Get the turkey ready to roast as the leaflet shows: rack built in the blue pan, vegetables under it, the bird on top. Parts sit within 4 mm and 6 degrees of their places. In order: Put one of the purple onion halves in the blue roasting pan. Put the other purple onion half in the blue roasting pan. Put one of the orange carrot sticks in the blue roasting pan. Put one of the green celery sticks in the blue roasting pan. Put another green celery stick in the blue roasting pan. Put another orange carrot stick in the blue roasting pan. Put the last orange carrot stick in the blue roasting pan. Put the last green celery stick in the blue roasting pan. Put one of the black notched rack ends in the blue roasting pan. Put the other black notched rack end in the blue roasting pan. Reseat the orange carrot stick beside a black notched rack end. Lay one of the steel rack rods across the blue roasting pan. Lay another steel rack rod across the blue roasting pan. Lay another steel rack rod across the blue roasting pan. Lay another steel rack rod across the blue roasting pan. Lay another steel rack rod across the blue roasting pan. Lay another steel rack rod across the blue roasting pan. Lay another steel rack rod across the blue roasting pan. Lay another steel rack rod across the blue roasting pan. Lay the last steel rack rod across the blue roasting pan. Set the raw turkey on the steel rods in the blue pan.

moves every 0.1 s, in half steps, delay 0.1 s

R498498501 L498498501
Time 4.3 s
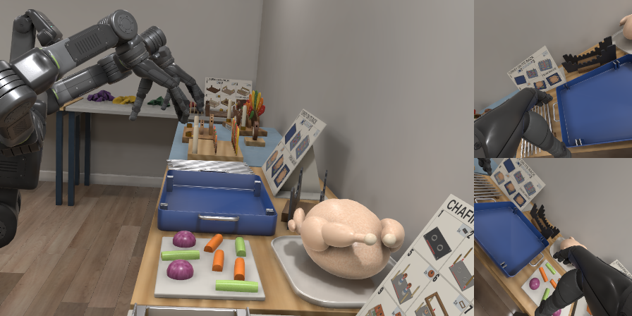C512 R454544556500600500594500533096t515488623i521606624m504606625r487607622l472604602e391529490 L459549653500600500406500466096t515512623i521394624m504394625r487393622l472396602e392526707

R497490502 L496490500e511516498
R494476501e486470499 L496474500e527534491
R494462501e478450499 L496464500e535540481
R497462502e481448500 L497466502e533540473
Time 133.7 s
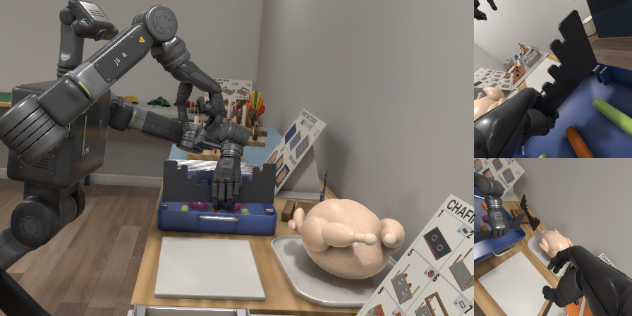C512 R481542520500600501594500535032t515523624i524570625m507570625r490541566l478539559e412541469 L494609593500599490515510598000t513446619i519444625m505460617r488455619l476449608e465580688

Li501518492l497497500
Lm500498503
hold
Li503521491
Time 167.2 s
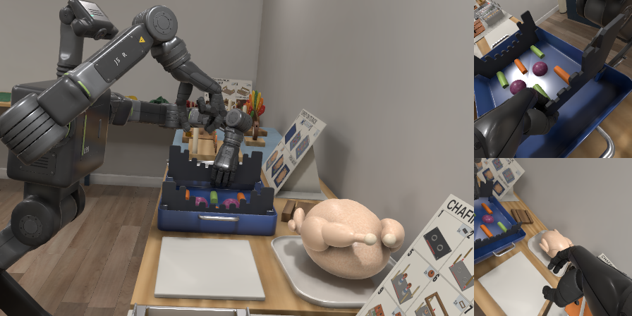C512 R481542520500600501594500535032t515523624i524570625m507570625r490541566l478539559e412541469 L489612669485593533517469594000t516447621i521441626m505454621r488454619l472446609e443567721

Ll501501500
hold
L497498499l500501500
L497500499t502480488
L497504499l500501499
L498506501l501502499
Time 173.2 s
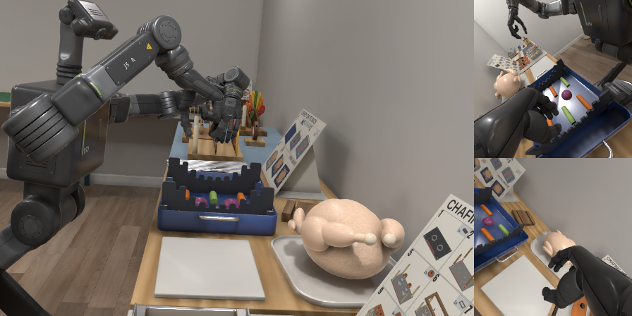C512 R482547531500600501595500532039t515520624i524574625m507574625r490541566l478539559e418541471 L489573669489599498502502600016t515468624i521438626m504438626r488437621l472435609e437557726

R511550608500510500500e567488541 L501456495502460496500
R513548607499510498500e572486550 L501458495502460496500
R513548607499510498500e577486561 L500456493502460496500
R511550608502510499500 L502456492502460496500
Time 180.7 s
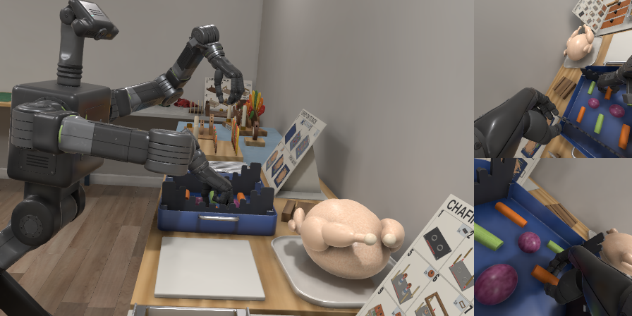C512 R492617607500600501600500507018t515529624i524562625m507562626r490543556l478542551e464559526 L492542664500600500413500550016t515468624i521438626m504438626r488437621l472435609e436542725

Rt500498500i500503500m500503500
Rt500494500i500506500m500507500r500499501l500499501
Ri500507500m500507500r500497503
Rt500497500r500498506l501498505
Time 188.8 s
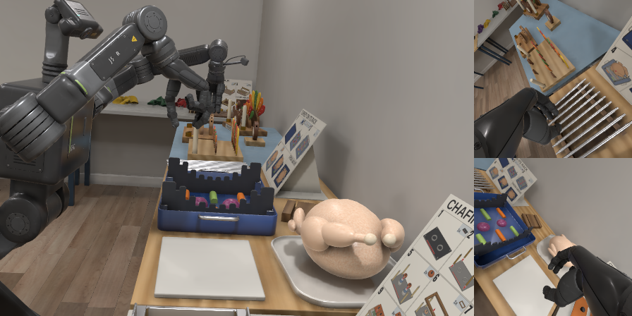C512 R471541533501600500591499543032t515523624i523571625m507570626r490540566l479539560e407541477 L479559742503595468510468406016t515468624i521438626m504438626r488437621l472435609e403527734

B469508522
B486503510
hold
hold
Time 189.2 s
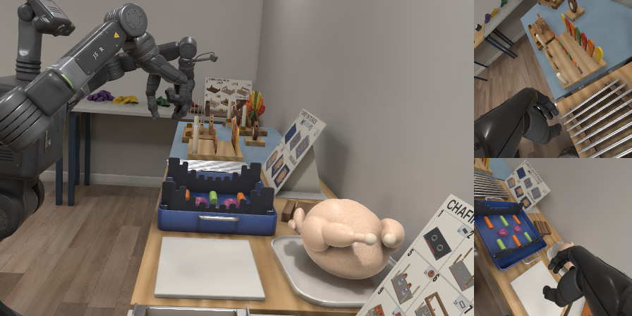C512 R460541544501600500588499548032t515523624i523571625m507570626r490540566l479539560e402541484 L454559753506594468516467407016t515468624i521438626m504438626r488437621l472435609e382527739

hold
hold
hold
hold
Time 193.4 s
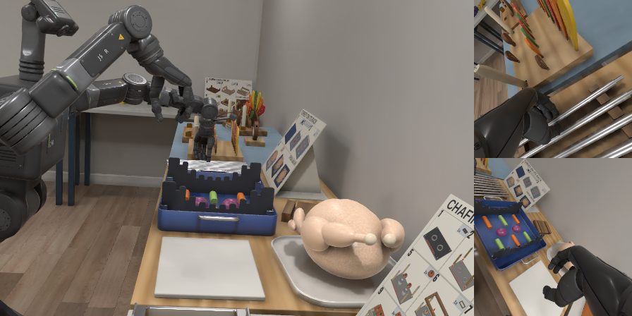C512 R463542544500600500588500548032t515523624i523571625m507570626r490540566l479539560e403541483 L477615762506595468518468407016t515468624i521438626m504438626r488437621l472435609e403545733

hold
Lt500495500i500506500m500506500r500505500l500505500
hold
Li500507499l500505500
Lt500499500i500502499m500502499r500506500l501506500
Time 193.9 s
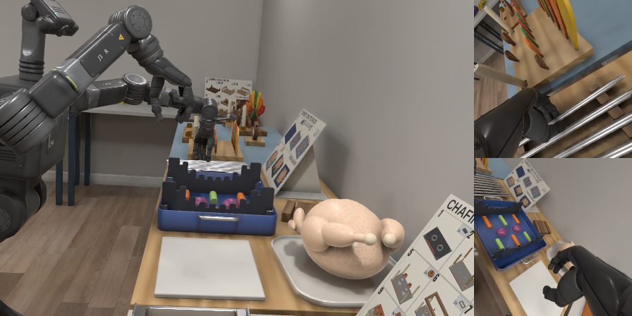C512 R463542544500600500588500548032t515523624i523571625m507570626r490540566l479539560e402541483 L477615762506595468518468407009t515466625i521442626m504442626r488441622l472439609e403546733

Lt501493498i499504499m500502499r500507500l500507500
Lt501488496i499506498m500503498r500503500
Lt501484494i499508497m500504498r500503499l500503500
Lr500504498
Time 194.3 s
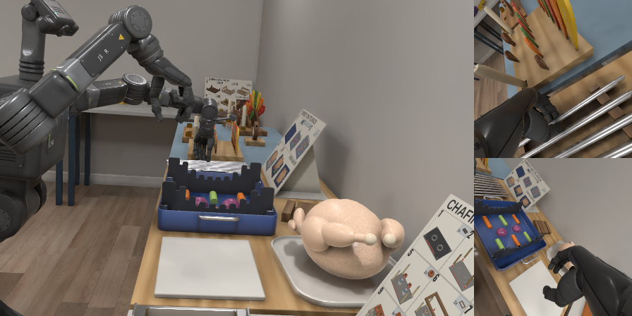C512 R463542544500600500588500548032t515523624i523571625m507570626r490540566l479539560e402541483 L477615762506595468518468407008t515466624i521443626m504443626r487444623l472446609e403546733

L499494498i500508497m501505498l501501500
L499488498
L499472498
L496450498
L498428492500502500500
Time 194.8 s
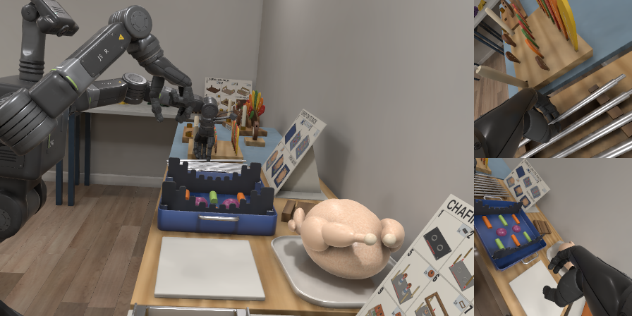C512 R463542544500600500588500548032t515523624i523571625m507570626r490540566l479539560e402541483 L477613762506595468518468407007t515465624i521444625m504443625r487444622l473447609e403545733

L500416481502508499500
L503420463505514497500
L508432439508524493500e474460507
L509446422509530492500e472468508
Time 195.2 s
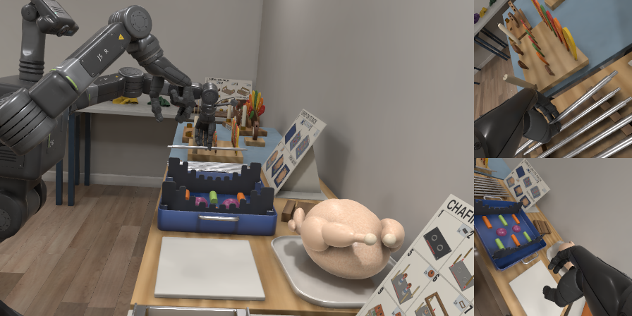C512 R463542544500600500588500548032t515523624i523571625m507570626r490540566l479539560e402541483 L478598758505595469513469406007t516465624i521443625m504444625r487446622l473448609e400539734

L510454412512534493500e480476505
L512456411512536493500e487478501
L511458409511536491500e490478499
L511464409511536491500e492482498
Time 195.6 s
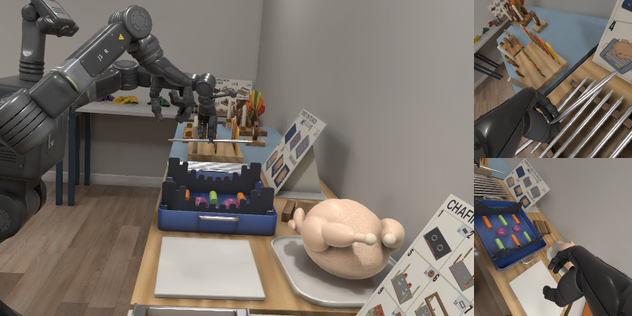C512 R463542543500600500588500548032t515523624i523571625m507570626r490540566l479539560e403541483 L480589742504597476488477403007t516465624i521443625m504444625r487446622l473448609e396533735

L510470405511536491500e501486495
L510480405511536491500e506486491
L512490404511536491500e512486488
L513494401511536491500t499485495m500503499r501503499e517488485
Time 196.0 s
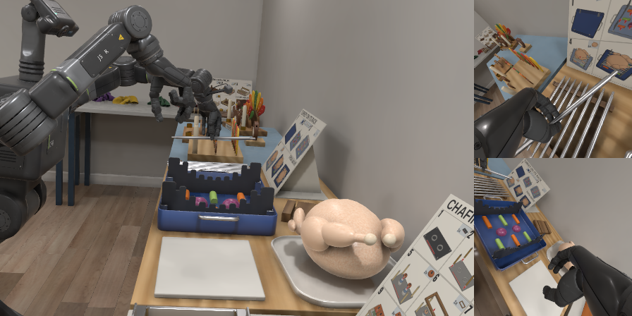C512 R463542543500600500588500548032t515523624i523571625m507570626r490540566l479539560e403541483 L483583723505599484463487408007t516465624i521443625m504444625r487446622l473448609e396529734

L512496399511536491500e522488482
L511498402511536491500e524486478
L511496402511536491500e527484475
L511498402511536491500e530488472
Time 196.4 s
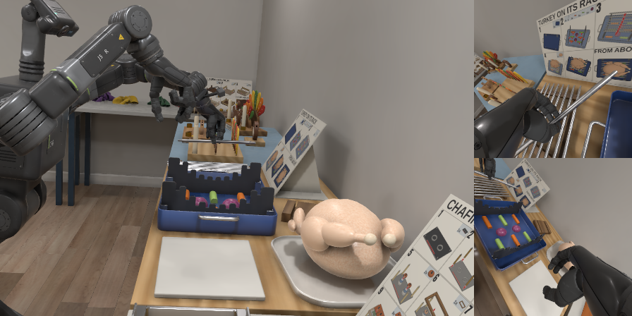C512 R463542543500600500588500548032t515523624i523571625m507570626r490540566l479539560e403541483 L486583703508599490440497420007t516465624i521443625m504444626r488446622l473448609e400527730

L510496400511536491500e531486470
L509498403511536491500
L509498403511536491500
L510498405511536491500
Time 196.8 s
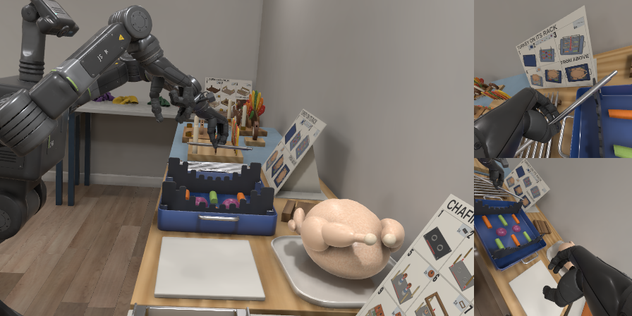C512 R463542543500600500588500548032t515523624i523571625m507570626r490540566l479539560e403541483 L489583682512599496421508439007t516465624i521443625m504444626r488446622l473448609e406524724

L509498403511536491500e535488458
L509498403511536491500e535486453
L509496403511536491500e534488452
L510498405511536491500e534494452
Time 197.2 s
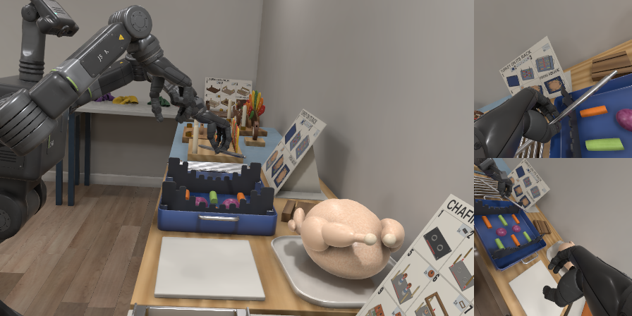C512 R463542543500600500588500548032t515523624i523571625m507570626r490540566l479539560e403541483 L492583662518598501409517462007t516465624i521443625m504444626r488446622l473448609e414522715

L512498404511536491500e534496449
L510504408511534491500e534502449
L508516413509530492500e534508449
L508538428506522494500t498485496e535520450
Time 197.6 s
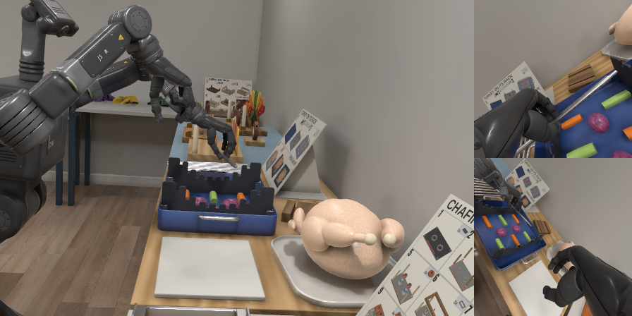C512 R463542543500600500588500548032t515523624i523571625m507570626r490540566l479539560e403541483 L494583642524597504404525487007t516465624i521443625m504444626r488446622l473448609e421521704

L507558442502514496500e535532458
L504564460e533538461
L502550476e523528472
L499530487
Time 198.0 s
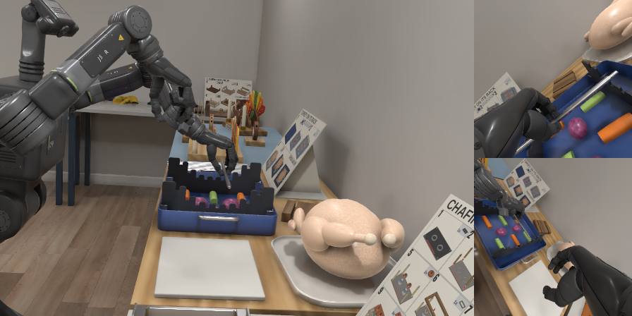C512 R463542543500600500588500548032t515523624i523571625m507570626r490540566l479539560e403541483 L496594629527596504404527499007t516465625i521443625m504444626r488446622l473448609e428526695

hold
hold
hold
hold
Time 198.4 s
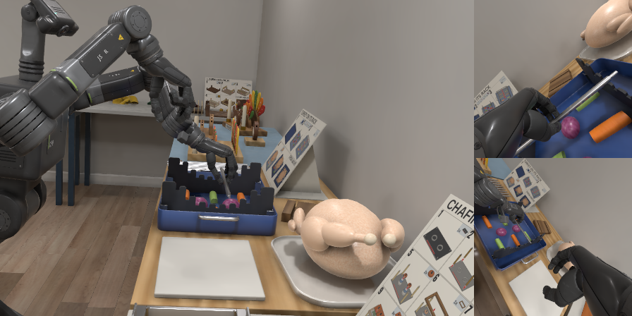C512 R463542543500600500588500548032t515523624i523571625m507570626r490540566l479539560e403541483 L497598627527596504404528499007t516465625i521443625m504444626r488446622l473448609e430528693

hold
hold
L498498504
L499498505
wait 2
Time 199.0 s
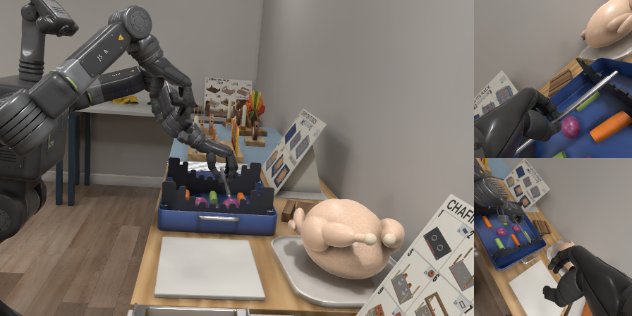C512 R463542543500600500588500548032t515523624i523571625m507570626r490540566l479539560e403541483 L497598628527596504404528499007t516465625i521443625m504444626r488446622l473448609e430528693

hold
L498500501500502500500
L499506503499504498500t498485494i499507498m500502499r501504498
L500514504495504499500
L498520504492502498500
L497522502493500500500i499509497m500503499r500502499
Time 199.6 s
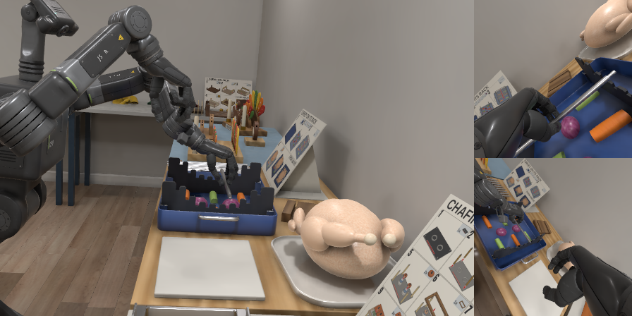C512 R463542543500600500588500548032t515523624i523571625m507570626r490540566l479539560e403541483 L497600628528596502404528500007t516465624i521442626m504443626r488446621l473448609e430530695

L498522504
L499516505
L497510507
L499506505503500501500
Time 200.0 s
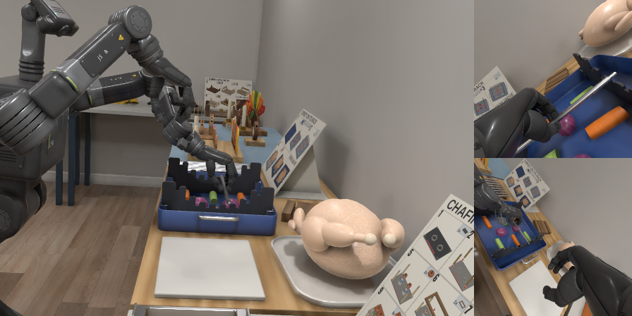C512 R463542543500600500588500548032t515523624i523571625m507570626r490540566l479539560e403541483 L497605628528596499404528499007t515465624i520443626m504443626r488446621l473448609e430534696

L498506501507500500500
L497506499507500500500
L496506498506500499500t498489496i500506498m500502499
Lt499496499i500502500m500501500r500501500
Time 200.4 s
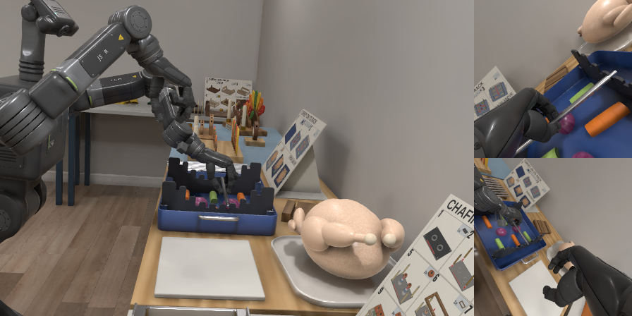C512 R463542543500600500588500548032t515523624i523571625m507570626r490540566l479539560e403541483 L497606628528596503404528500007t515465624i520443626m504443626r488445621l473448609e431534694

Lt500501500i500499500m500499500r500499500
L498498501t500501500i500499500r500498500l500498500
Lt500502500i500498500m500498500r500498500l500497500
Lt500502500i500498500m500497500r500497500l500496500
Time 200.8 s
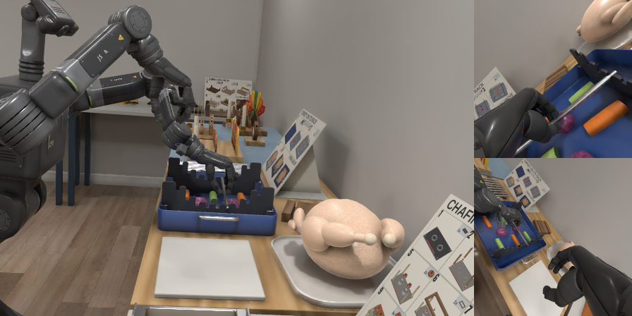C512 R463542543500600500588500548032t515523624i523571625m507570626r490540566l479539560e403541483 L497607628528596504404528501010t515467624i520441626m504442626r488444622l473447609e432535694

Lt500503500i500497500m500496500r500497500l500496500
Li500496500m500496500r500496500l500496500
Lt500501500i500498500r500496500l500493500
Lt500499500i500499499m500499499l500493500
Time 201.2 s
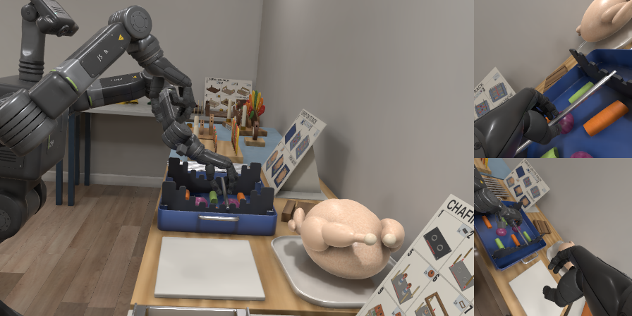C512 R463542543500600500588500548032t515523624i523571625m507570626r490540566l479539560e403541483 L497607628528596504404528501016t515469624i521438626m504438626r488441622l473442609e432535694

Li500501499r500498500
L499490503m500501499
L499476503e495480499
L497454502
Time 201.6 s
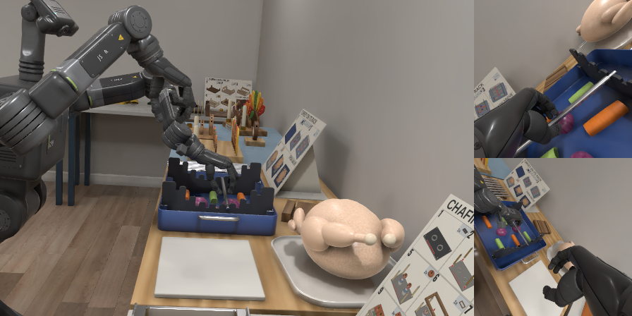C512 R463542543500600500588500548032t515523624i523571625m507570626r490540566l479539560e403541483 L497607628528596504404528501016t515469624i521438625m504437625r487438622l473436609e432535694

L495436503501498502500
L496424516499494503500
L496420535495488503500e473454521
L492432561491478505500
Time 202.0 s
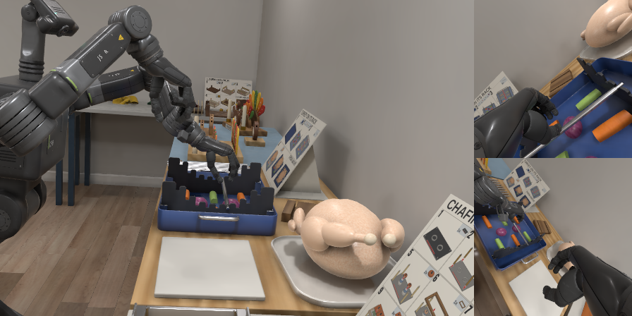C512 R463542543500600500588500548032t515523624i523571625m507570626r490540566l479539560e403541483 L497595629527596505404527499016t515468624i521438625m504438625r487438622l473436609e429527695

L487450583491470508500
L485470598489464509500
L484484605487462510500e465496554
L485494607487462510500e462496553
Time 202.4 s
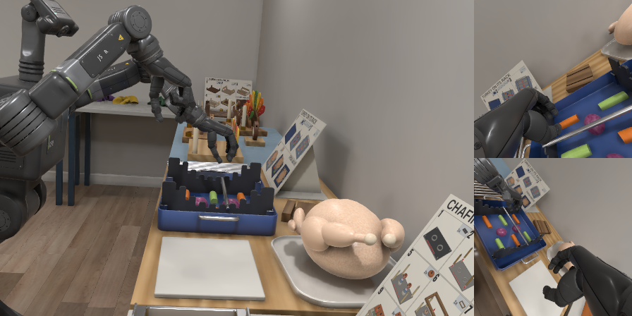C512 R463542543500600500588500548032t515523624i523571625m507570626r490540566l479539560e403541483 L495585644522597503405522479016t515468624i521438625m504438625r487438622l473435609e422522705

L485496607489462509500
L485498610489462509500
L485498610487462510500
L483498611487462510500e459510548
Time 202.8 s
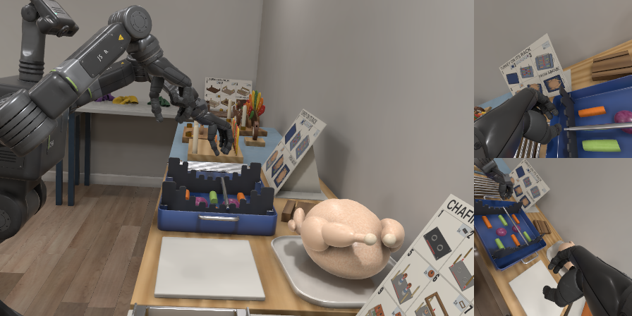C512 R463542543500600500588500548032t515523624i523571625m507570626r490540566l479539560e403541483 L492584666515599499413513452016t515468624i521438625m504438625r487438622l473435609e414523716

L484498608489464509500e461506540
L484498608489464509500e462508537
L483498611489462509500e463514536
L484496608489462509500e466514532
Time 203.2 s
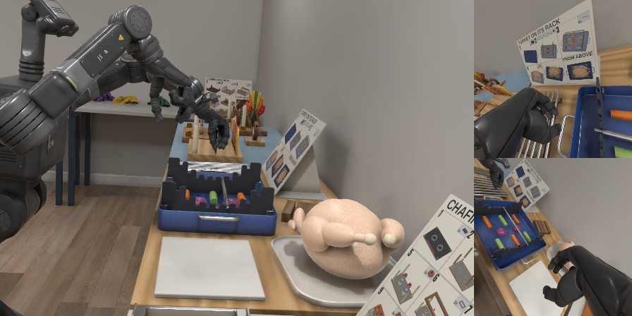C512 R463542543500600500588500548032t515523624i523571625m507570626r490540566l479539560e403541483 L488584689510599493429502430016t515468624i521438625m504438625r487438622l473435609e405525725

L484498608489462509500e470514528
L484500608489462509500e472514524
L484500608488462507500e476516522
L484498608487462510500e482512516
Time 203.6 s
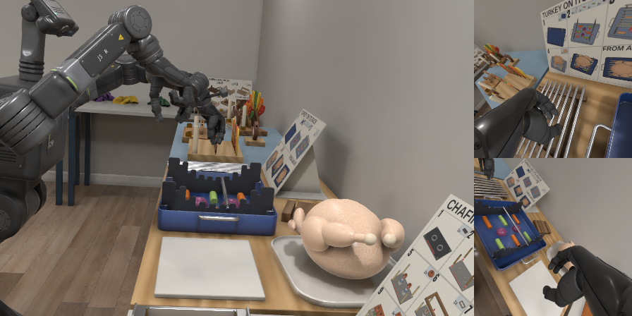C512 R463542543500600500588500548032t515523624i523571625m507570626r490540566l479539560e403541483 L485584711506599487450491414016t515468624i521438625m504438625r487438622l473435609e399528731

L484498608487464510500e488512512
L483506604489464509500e495512508
L485516598489462509500e500516504
L486536585489462509500e512520500
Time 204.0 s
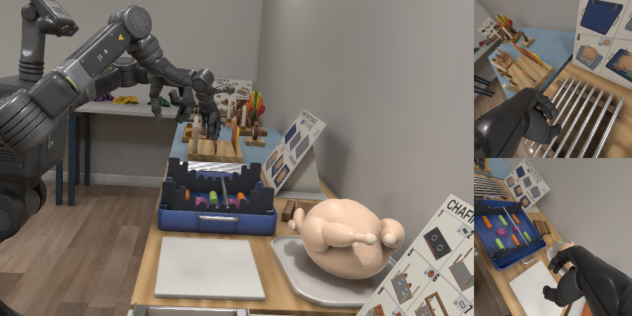C512 R463542543500600500588500548032t515523624i523571625m507570626r490540566l479539560e403541483 L482585733504598479476480405016t515468624i521438625m504438625r487437622l473435609e395531734

L487558576489464509500e515526498
L489572567491464508500e525530494
L491574559491466508500e529530490
L493556542493474504500e524526493
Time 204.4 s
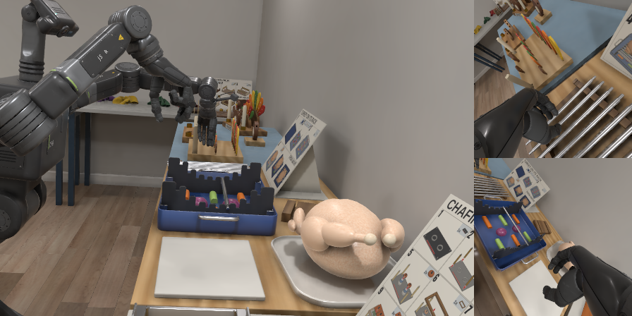C512 R463542543500600500588500548032t515523624i523571625m507570626r490540566l479539560e403541483 L479596749504596471503471404016t515468624i521438625m504438625r487437622l473435609e399536734

L493538527495482503500
L496516512
hold
hold
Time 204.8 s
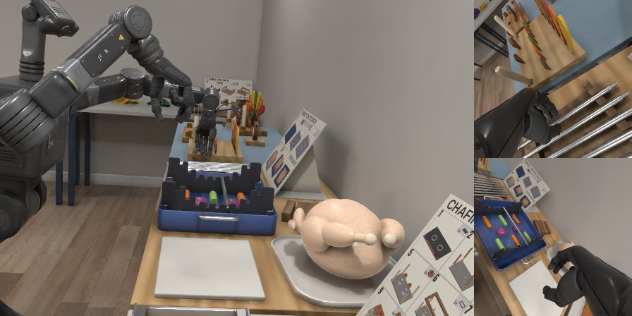C512 R463542544500600500588500548032t515523624i523571625m507570626r490540566l479539560e403541483 L479605756505595468517467407016t515468624i521438625m504438625r487437622l473435609e402541733

hold
hold
L499498498
L498498497
hold
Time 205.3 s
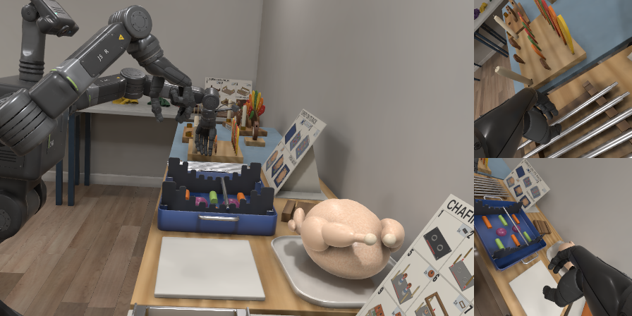C512 R463542543500600500588500548032t515523624i523571625m507570626r490540566l479539560e403541483 L479605756506595468517468407016t515468624i521438625m504438625r487438622l473435609e402541733

hold
hold
L499504498
L498512497
L498524497
